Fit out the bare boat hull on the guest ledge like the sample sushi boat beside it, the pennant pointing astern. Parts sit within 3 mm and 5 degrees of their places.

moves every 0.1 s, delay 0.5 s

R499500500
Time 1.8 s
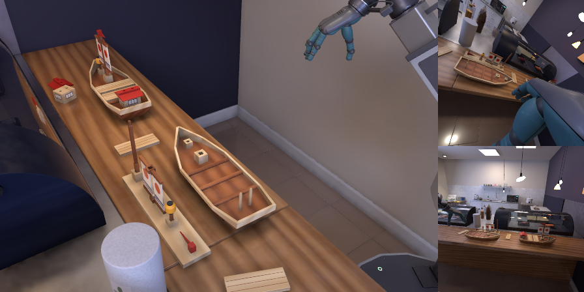C537 R578608504499600501400499496093t515490622i521603619m504605623r487605619l472601598e619576497

hold
Ri501500500r500493502l500498501
Ri502500500m501500500r500464501l501481507
Rm502500500r501441485l504457503
Ri502500500m502500500r503437465l509439482
Rr505459461l509450468
Rr503482470l507472469
Rr501497490l503491482
Rr500499497l502498494
R498498500r500499496l501499497
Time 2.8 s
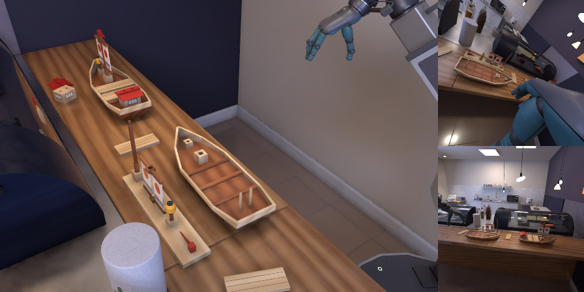C537 R578608504499600501400499496093t515490622i523603619m505605623r487573621l472584605e619576497

R498491500r500499496l501500499e499490500
R499483500e500482500
R499480500e500480500
R499484500e500484500
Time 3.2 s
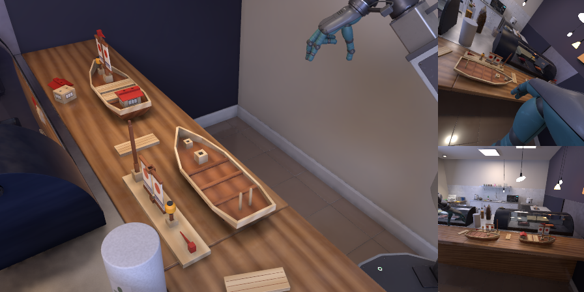C537 R578608504499600501400499496093t515490622i524603619m506605623r491532582l481533573e619576497

R498492500
hold
hold
hold
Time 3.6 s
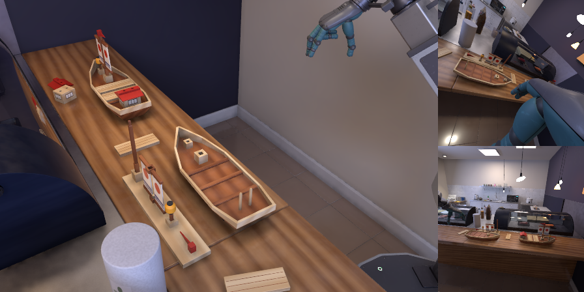C537 R578604504499600501400499496093t515490622i524603619m506605623r491531579l482532571e619572497

R495503490500503500500t500501500m500499500
R490507479500507500500t500505500i500496501m500496500
R485511467500511499500m500495500
R481515458500513499500t500505500m500495500
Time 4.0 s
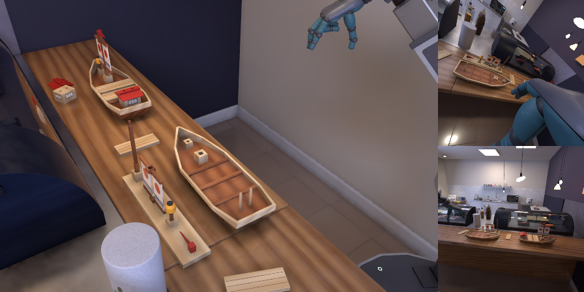C537 R578600504499600501400499496093t515490622i524603619m506605623r491531579l482532571e619568497

R478517452500515500500
R478518451500516500500t500502500i500498501m500498500
R478520451500516500500t500501500i500499501
R478520451500516500500t500499500
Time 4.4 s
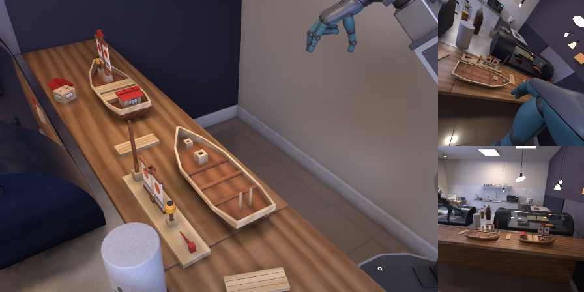C537 R576601500499600501400499501093t515491622i524603619m506604623r491531579l482532571e618569492

R478520452500515500500t500499500
R478521452500515500500
R478521452500516501500
R478521453500516501500
